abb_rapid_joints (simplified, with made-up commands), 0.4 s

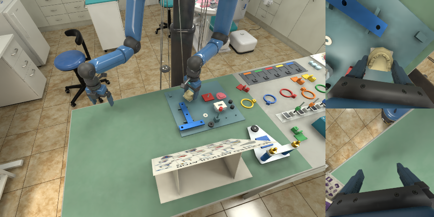R joints 24 15 88 0 -103 -24, 492 -397 86, 0 0 -100, 0 100 0, 94. L joints -27 -12 112 0 -99 163, 329 92 43, 0 0 -100, -68 -73 0, 67. Torso joints 789. Base. Camera 1016 54 761, -61 -13 -79, -15 99 -4
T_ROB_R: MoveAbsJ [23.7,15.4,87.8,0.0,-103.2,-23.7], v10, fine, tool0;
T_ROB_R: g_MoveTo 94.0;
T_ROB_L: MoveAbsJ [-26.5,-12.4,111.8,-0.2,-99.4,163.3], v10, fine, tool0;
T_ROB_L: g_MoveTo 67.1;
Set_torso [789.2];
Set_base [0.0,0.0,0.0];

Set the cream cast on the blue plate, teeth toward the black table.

T_ROB_L: MoveAbsJ [-26.0,-12.2,114.4,-0.2,-102.2,162.2], v40, fine, tool0;
T_ROB_L: g_MoveTo 59.3;
Set_base [0.1,-0.1,0.0];
